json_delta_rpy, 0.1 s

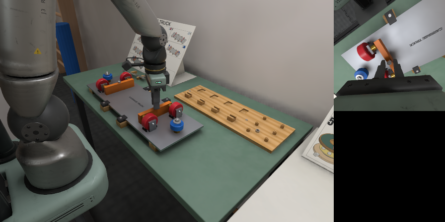R 380 34 54, 0 0 -100, 41 91 0, 22. Base. Camera 27 -465 423, 53 65 -55, 78 -62 1

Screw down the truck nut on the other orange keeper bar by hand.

{"arm": {"rotation": {"roll": 0.0, "pitch": 0.0, "yaw": 0.2}, "grip": 0.06}}
